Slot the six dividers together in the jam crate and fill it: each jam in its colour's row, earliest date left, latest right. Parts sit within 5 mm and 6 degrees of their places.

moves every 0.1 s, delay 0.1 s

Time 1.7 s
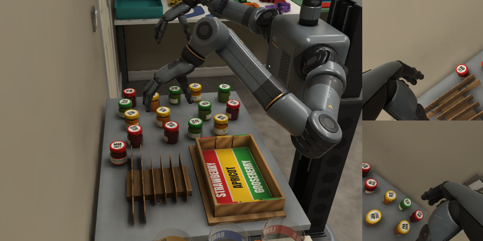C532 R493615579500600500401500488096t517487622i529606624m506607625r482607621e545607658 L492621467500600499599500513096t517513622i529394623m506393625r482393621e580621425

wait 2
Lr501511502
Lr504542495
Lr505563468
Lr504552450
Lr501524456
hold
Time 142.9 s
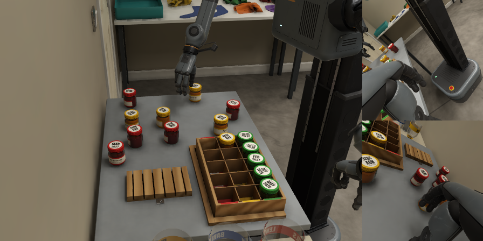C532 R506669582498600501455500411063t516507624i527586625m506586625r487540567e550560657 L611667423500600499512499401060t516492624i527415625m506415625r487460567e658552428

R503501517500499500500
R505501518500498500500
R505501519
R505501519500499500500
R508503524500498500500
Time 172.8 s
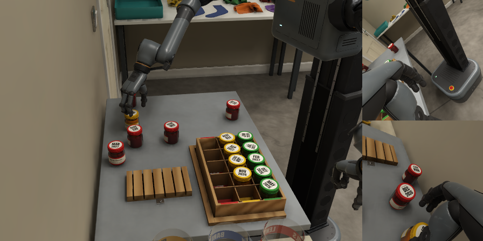C532 R456672545499600500439500420063t516507624i527586625m506587625r487540566e520584628 L611667423500600499512499401060t516492624i527415625m506415625r487460567e658552428

R493503508
R498501502
Re499497499
hold
hold
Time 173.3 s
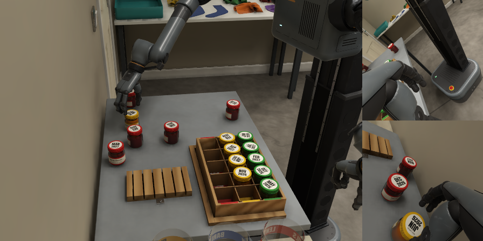C532 R451673550499600500439500421063t516507624i527586625m506587625r487540566e520583627 L611667423500600499512499401060t516492624i527415625m506415625r487460567e658552428

hold
hold
hold
R501500501
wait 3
R500506500
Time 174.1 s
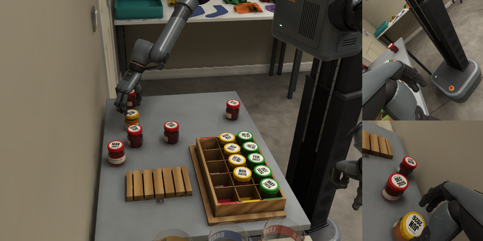C532 R451673550499600500439500421063t516507624i527586625m506587625r487540566e520582627 L611667423500600499512499401060t516492624i527415625m506415625r487460567e658552428

R500513500
R500515499
R499513499t501502500i500498500m500497500
R499509500t501508500i499493500m500491500
R500505501t500512500i499489500m500488500
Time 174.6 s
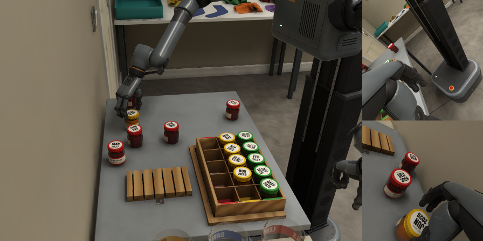C532 R451679549499600500439500421063t516507624i527586625m506586625r487540566e519586625 L611667423500600499512499401060t516492624i527415625m506415625r487460567e658552428

Rt500511500i499489500m500488500
R500500500t500499500i500499500m500500499
Rt501506499i500499499m500497498r500500499
Rt501515498i500496499m500494498r500500497
R500499500t501520497i499492499m500491498
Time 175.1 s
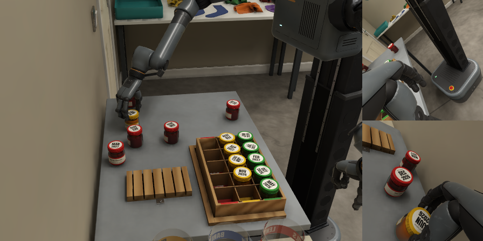C532 R451680549499600500439500421050t517513624i526579625m506578624r487540566e519587625 L611667423500600499512499401060t516492624i527415625m506415625r487460567e658552428

R500491500t501518497r500500497
R501480499t502520497i499489499m500488498r500500497
R504467495
R510459490r500500497
R517459481
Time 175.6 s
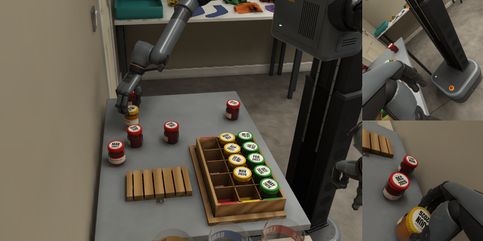C532 R452673549499600500439500421047t517515624i526578625m506578625r487541561e520583627 L611667423500600499512499401060t516492624i527415625m506415625r487460567e658552428

R525465473r500501497
R531475466
R533483463e496502493
R535490461m500489497r500501498
R536495461
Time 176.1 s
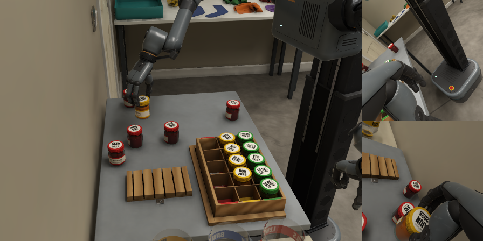C532 R464657536499600500439499421047t517515624i526578625m506577625r487541558e520579629 L611667423500600499512499401060t516492624i527415625m506415625r487460567e658552428

R536498461
R536499461
R535499460
R535500460e494516473
R536500461e494515470
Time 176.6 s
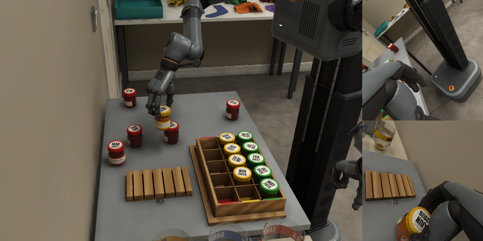C532 R485656512499600500439499421047t517515624i526578625m506577625r486542556e517589619 L611667423500600499512499401060t516492624i527415625m506415625r487460567e658552428

R536499461e496516468
R536499461e498516466
R535499461e499514463
R535500461e501513462
R535500461e504513460
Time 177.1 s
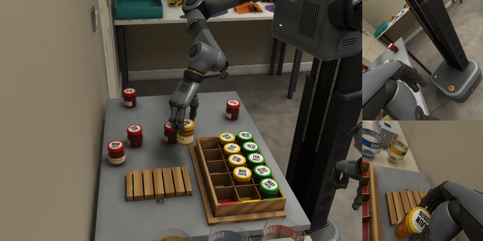C532 R505656490499600500439499421047t517515624i526578625m506577625r486542556e516597600 L611667423500600499512499401060t516492624i527415625m506415625r487460567e658552428

R535499461e506511459
R536499461e508509458
R536499461e511508457
R535499461e513506457
R535500461e516504457
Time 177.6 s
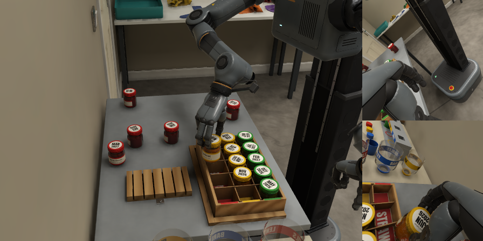C532 R523656471499600500439500421047t517515624i526578625m506577625r486542556e520603577 L611667423500600499512499401060t516492624i527415625m506415625r487460567e658552428

R535499461e519502457
R534499463e522501460
R532499466e522499464
R524499474499500501500
R516499483
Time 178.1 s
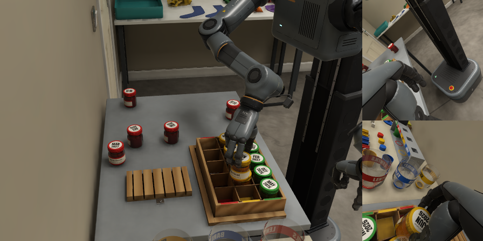C532 R542656449499600500439500421047t517515624i526578625m506577625r486542556e531604554 L611667423500600499512499401060t516492624i527415625m506415625r487460567e658552428

R507499492
hold
hold
hold
hold
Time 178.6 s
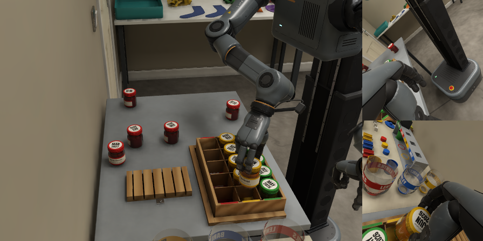C532 R548656443498600499439499421047t517515624i526578625m506577625r486542556e535603550 L611667423500600499512499401060t516492624i527415625m506415625r487460567e658552428

hold
R501506500
R501515500500500499500
R500521500
R500524500e502500498
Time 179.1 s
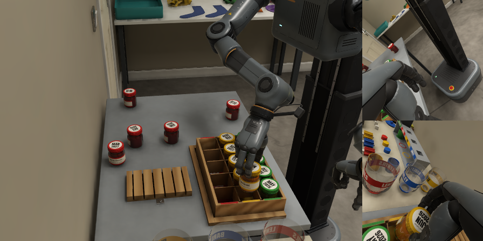C532 R548661443499600499439499421047t517515624i526578625m506577625r486542556e536605550 L611667423500600499512499401060t516492624i527415625m506415625r487460567e658552428

R501527501e500495496
R500526501e501495495
R500523501e501495494
R500519501e501494494
R500513500e501495494
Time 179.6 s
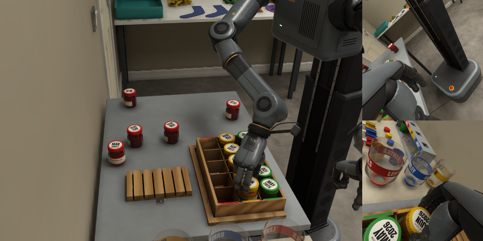C532 R548675443499600499439499421047t517515624i526578625m506577625r486542556e537604547 L611667423500600499512499401060t516492624i527415625m506415625r487460567e658552428

R500509500t500520496r500501500e501496496
R500504501e500498498
R500501501e500499499
hold
hold
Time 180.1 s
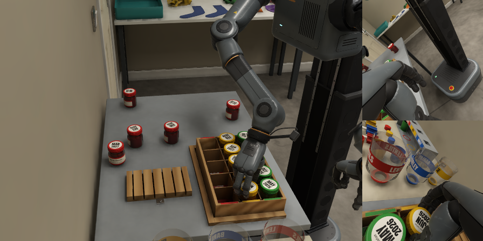C532 R548678442499600499439499421047t516514623i526578625m506577625r486543556e537602546 L611667423500600499512499401060t516492624i527415625m506415625r487460567e658552428

Rt501516498i500493499m500492498
Rt500505500i500498500m500497500
Rt500499500i500501500m500501500
Rt500499500i500501500m500501500
Rt500498500i500502500m500502500
Rt500498500i500502500m500502500
Rt500495500i501505500m500506500r500499502
R500499500t501497500m500505500r500499505
R500493500r500499505
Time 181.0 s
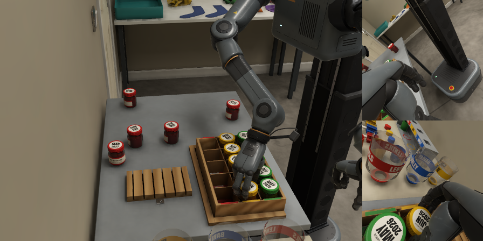C532 R548679443499600499439499421053t516511623i527581625m506580625r486543556e537602546 L611667423500600499512499401060t516492624i527415625m506415625r487460567e658552428

R500486500r500499505
R499482505500496500500r500499505
R498481511500491500500t500499500m500501500r500499504
R495484526500488500500t500498500i500502500m500502500r500499503
R494488542500486500500e465486539
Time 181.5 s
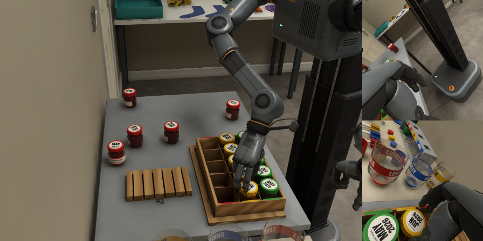C532 R548672445499600499445499417060t517508623i527585625m506585625r487541565e532599549 L611667423500600500512500401060t516492624i527415625m506415625r487460567e658552428

R493493552500485500500t500499500e466485546
R492497554501486499500r500500501e471486549
R492500554501486499500e477486549
R492501554501485500500e481483550
R492501554501484500500e485480550
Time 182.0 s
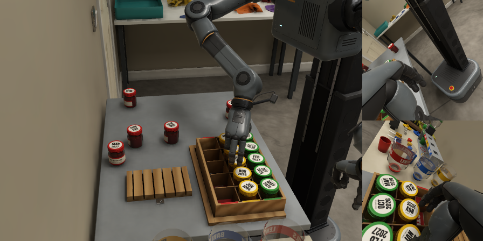C532 R544668471499600499468499405063t517507623i527586625m506587625r487540567e515591573 L611667423500600499512499401060t516492624i527415625m506415625r487460567e658552428

R492501554501485499500e490480549
R492500554500485499500e494477548
R493500554500485499500
R492501553501485500500
R492501553501485500500
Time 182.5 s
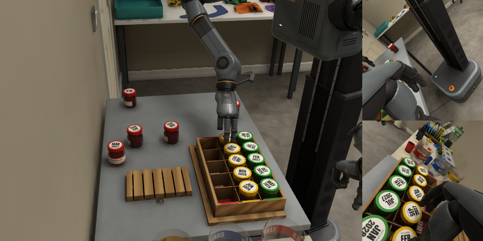C532 R539668500499600499497499400063t517507623i527586625m506587625r487540567e510580601 L611667423500600499512500401060t516492624i527415625m506415625r487460567e658552428

R492500553501485499500
R492500553500487499500
R493501554500488500500
R495502554501487500500
R499502553501486500500
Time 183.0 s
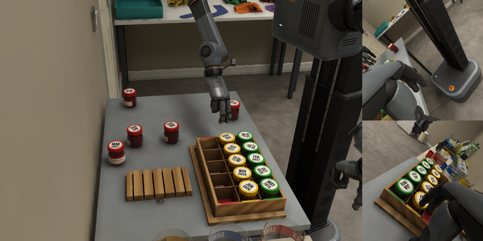C532 R535668530498600499523499403063t517507623i527587625m506587625r487540567e515565622 L611667423500600500512500401060t516492624i527415625m506415625r487460567e658552428

R501502552501484500500
R502501540500485500500e507478505
R503501526501488499500e504491503
R505503520502489499500e502497502
R507504519501488500500e503499505
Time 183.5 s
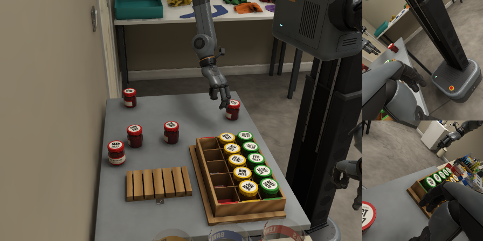C532 R536668553498600498548499412063t517507624i527587625m506587625r487540567e520553629 L611667423500600499512499401060t516492624i527415625m506415625r487460567e658552428

R516505525501485500500e506502510
R525506529501483499500e507504511
R529507527501482500500e505506508
R529508521500484500500e502507504
R523507513500488500500e500507502
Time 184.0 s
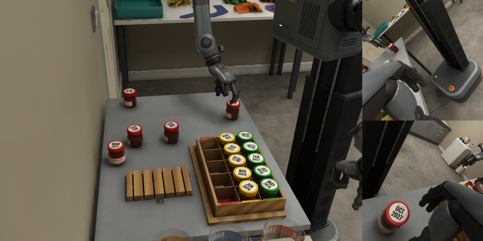C532 R544671565499600499568500427063t517507623i527587625m506587625r487540567e523554634 L611667423500600499512499401060t516492624i527415625m506415625r487460567e658552428

R516505506501492499500e499508501
R508503502e499506500
Re499501499
hold
hold
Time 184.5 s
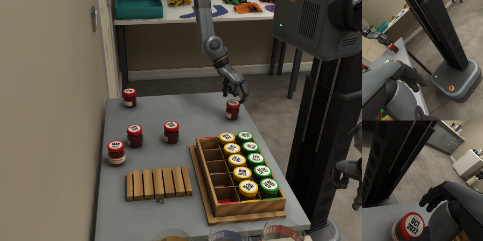C532 R553674570499600500579501439063t517507623i527587625m506587625r487540567e523557635 L611667423500600499512499401060t516492624i527415625m506415625r487460567e658552428

R500499500500500500500
R500500500
R500505500
R501512500e498512500
R500515499e499517502
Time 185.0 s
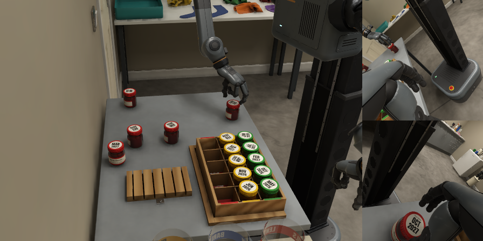C532 R553675570499600500579501439063t517507623i527587625m506587625r487540567e523557634 L611667423500600499512499401060t516492624i527415625m506415625r487460567e658552428

R500515499t500502500m500499500e499516502
R500511500t500507500i499494500m500493500e501513503
R500506500t500512500i499489500m500488500
R500502500t500512500i499489500m500488500
Rt500498500i499489500
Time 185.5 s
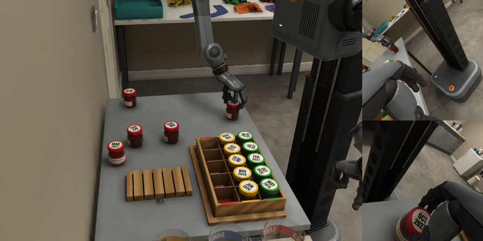C532 R553681570499600500579501439052t517513624i527581625m506580625r487540567e523565635 L611667423500600499512499401060t516492624i527415625m506415625r487460567e658552428

Rt501505500i500499500m500498499r500500499
Rt501514498i500497499m500496498r500500497
Rt502524496i500495498m500495497
Rt501521497i500493499m500493498r500500497
R500498500t502521497i499489499m500489498r500500497
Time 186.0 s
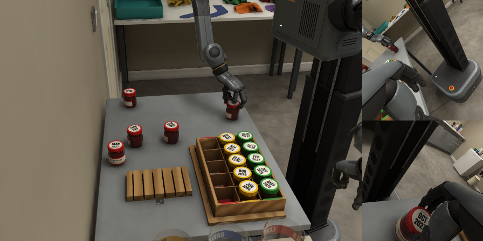C532 R553681570499600500579501439048t517515623i526579625m506578625r487540565e523565635 L611667423500600499512499401060t516492624i527415625m506415625r487460567e658552428

R498490498500501500500t502520497r500500497e505495507
R492482495500503500500i499488498m500488497r500500497e507490508
R481475490500508500500r500500497
R471471484500512500500
R467470477500514500500r500501497
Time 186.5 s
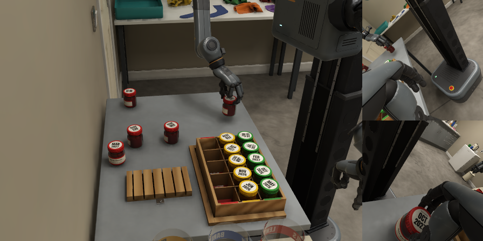C532 R547673567499600500574501432047t517515624i526579625m506578625r487540560e525561638 L611667423500600499512499401060t516492624i527415625m506415625r487460567e658552428

R466472472500516500500
R470475468500517500500
R476480468499518500500r500501499
R483486473499518500500
R489491477500519500500
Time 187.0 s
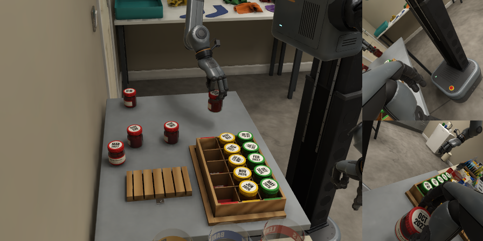C532 R532660552499600500552500414047t517515624i526579625m506577625r487542557e525555636 L611667423500600499512499401060t516492624i527415625m506415625r487460567e658552428

R493493479500519500500
R493495478500518500500
R494496477500518500500
R495496475500519500500
R496497474500519501500
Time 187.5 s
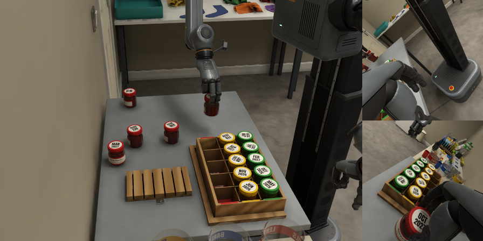C532 R528657539499600500519500402047t517515624i526579625m506577625r487542557e520550627 L611667423500600499512499401060t516492624i527415625m506415625r487460567e658552428

R497498474500519501500
R497499474500519500500
R497500473500518500500e491493462
R498500473500518501500e493499466
R498500473500518501500e494504471
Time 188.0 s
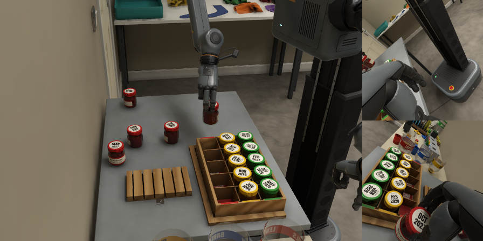C532 R526656523499600500479500402047t517515624i526579625m506577625r487542557e513542605 L611667423500600499512499401060t516492624i527415625m506415625r487460567e658552428

R498499473500519501500e495510474
R499499473500518501500e495514477
R499499474500517500500e496515478
R498500476500516500500e496515481
R499499482499512501500e497514487
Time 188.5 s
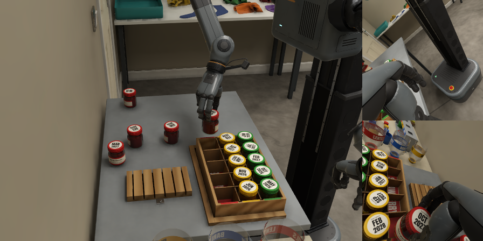C532 R524656508499600500447500415047t517515624i526579624m506577625r487542557e510547591 L611667423500600499512499401060t516492624i527415625m506415625r487460567e658552428

R500499489499507501500e499510491
R500499495500503500500e499505498
Re500502500
hold
hold
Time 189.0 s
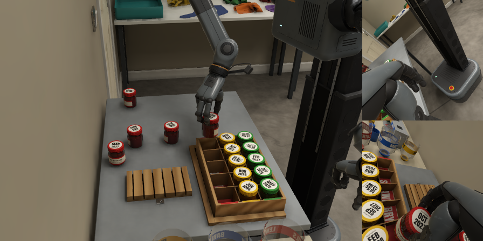C532 R524656503499600500439499421047t517515624i526579624m506577625r487542557e510551587 L611667423500600499512499401060t516492624i527415625m506415625r487460567e658552428

R500506500
R500515500
R500521500e498516494
R500524500500500499500e499518492
R500526500
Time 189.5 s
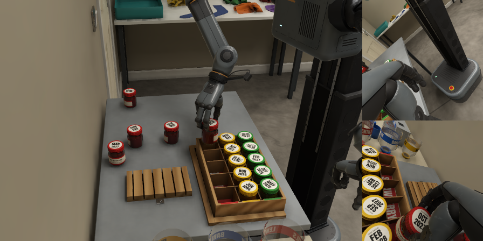C532 R524664503499600500439499420047t517515624i526579624m506577625r487542557e509556585 L611667423500600499512499401060t516492624i527415625m506415625r487460567e658552428

R501526501500500500500
R501522501
R500518500
R500514500e501511494
R500510500e501507495
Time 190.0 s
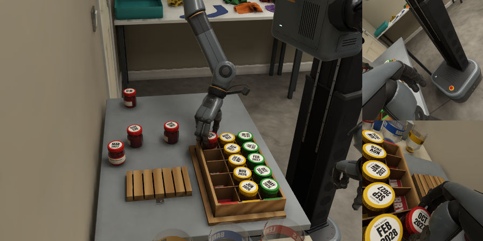C532 R524677503500600500439500420047t517515624i526579624m506577625r487542557e509568583 L611667423500600499512499401060t516492624i527415625m506415625r487460567e658552428

R500504500
hold
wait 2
Rt500511499i500495500m500495499
Rt499500500i500499500m500499500
Rt500499500i500501500m500501500
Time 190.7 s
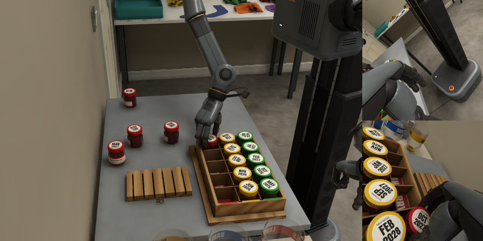C532 R524678503499600500439500420047t517514624i526578624m506577624r487542557e509569582 L611667423500600499512499401060t516492624i527415625m506415625r487460567e658552428

Rt500499500i500502500m500502500
Rt500499500i500502500m500502500
Rt500498500i500503500m500503500
Rt500496500i500504500m500505500r500499504
R500499500r500499505
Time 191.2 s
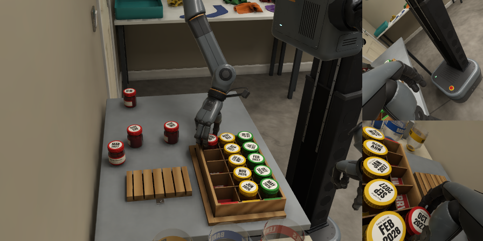C532 R524678503499600500439500420052t516512624i527581625m506580625r487542557e509569582 L611667423500600499512499401060t516492624i527415625m506415625r487460567e658552428

R500492500t500498500r500500506
R499484500t500499500i500502500m500502500r500499506
R490480499500504500500t500498500i500502500m500502500
R478480498500509500500m500502500r500499503
R464485497500509500500e501484501
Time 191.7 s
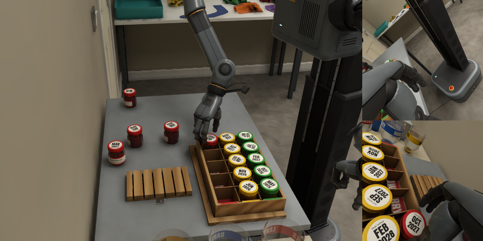C532 R522673503499600500437500422061t516508624i527586625m506585625r487540565e509565584 L611667423500600499512499401060t516492624i527415625m506415625r487460567e658552428

R453493497500508500500r500500501e501488500
R447498496500509501500
R446500496500509501500
R446501496500509500500e500501495
R447501495500510500500e500505493 Le500499500
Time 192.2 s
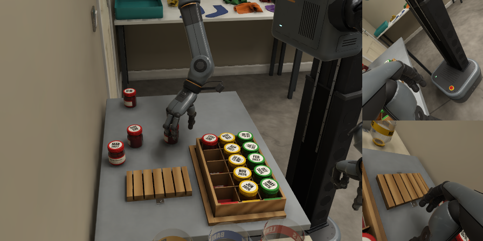C532 R497669501499600500425500434063t516507624i527586625m506586625r487540567e509560585 L611667423500600499512499401060t516492624i527415625m506415625r487460567e658552428

R448501495500510501500e500511495
R447502496500509501500e500512493
R446502496500509501500e501511485
R447502495499509501500e503513483
R450505496499509501500e504520484
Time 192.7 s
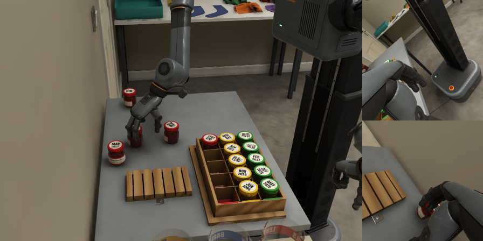C532 R468669498499600501414500449063t516507624i527586625m506586625r487540567e509565579 L611667423500600499512499401060t516492624i527415625m506415625r487460567e658552428

R453508497500509501500e506525480
R463508497500507501500
R475506497500504501500
R488504499500502501500
R497501500500501501500
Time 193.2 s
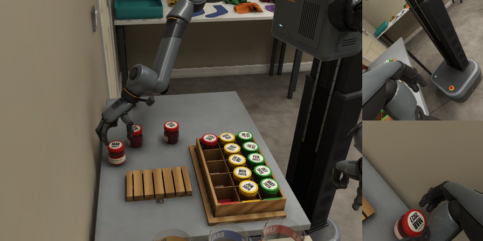C532 R445673496499600500408499461063t516507624i527586625m506586625r487540567e512576569 L611667423500600499512499401060t516492624i527415625m506415625r487460567e658552428

hold
hold
R499507499
R499513498
R500514498
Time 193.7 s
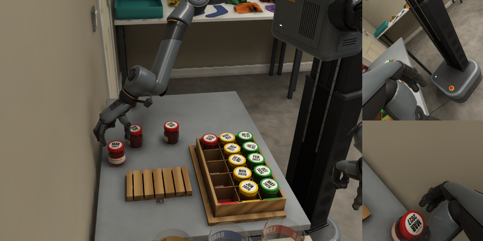C532 R444674496498600500408499462063t516507624i527586625m506586625r487540567e513578568 L611667423500600499512499401060t516492624i527415625m506415625r487460567e658552428

R499512499t501502500i500497500m500497500
R500508500t501507500i499492500m500492500
R500505501t500511500i499488500m500488500
Rt500511500i499488500m500488500
Rt500501500i500501500m500498500
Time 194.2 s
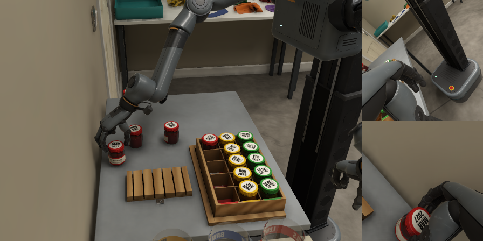C532 R444679496499600500408499462054t517510624i527581625m506581625r487540567e515583566 L611667423500600499512499401060t516492624i527415625m506415625r487460567e658552428

Rt501506499i500498499m500498499r500500499
Rt502515498i500495499m500495498r500500497
R500499500t502521497i499490499m500492498
R500491500500499500500m500491498r500500497
R501482500500498500500t501521497i499488499m500489498r500500497
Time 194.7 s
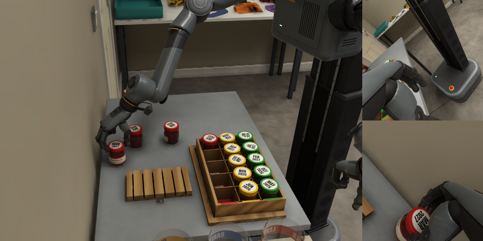C532 R445680496499600500408499461048t517514624i526578625m506577625r487540564e515583566 L611667423500600499512499401060t516492624i527415625m506415625r487460567e658552428

R507471499500494500500i499488498m500489497r500500497
R517464499500490500500r500500497
R528464498500488500500
R539470496500488500500r500501497
R546478495500489499500e496475520
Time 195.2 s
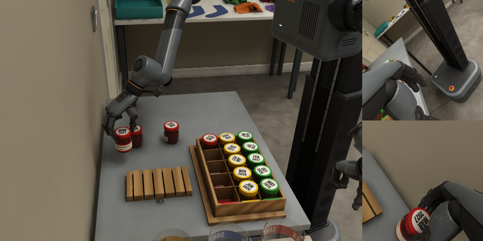C532 R453664495498600500415498448047t516513624i526577625m506577625r487540560e510569575 L611667423500600499512500401060t516492624i527415625m506415625r487460567e658552428

R548483495500490499500e498480517
R550488495500491499500t502521497r500501499e499486513
R551491495500492499500e500488509
R551493495500493499500e500493506
R550495495500494499500e500495503
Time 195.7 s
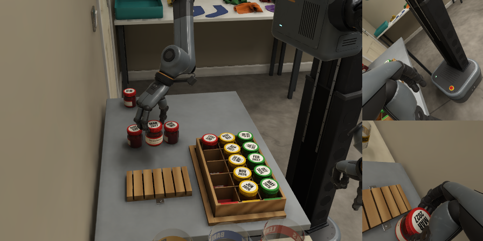C532 R480657492498600500425498434047t516513624i526577625m506577624r487542557e509559584 L611667423500600499512499401060t516492624i527415625m506415625r487460567e658552428

R550497495500494500500e500498500
R551498494500494500500e500499497
R551499495500494499500e501501493
R550499495500494499500e501503492
R547500495500494500500e501504490
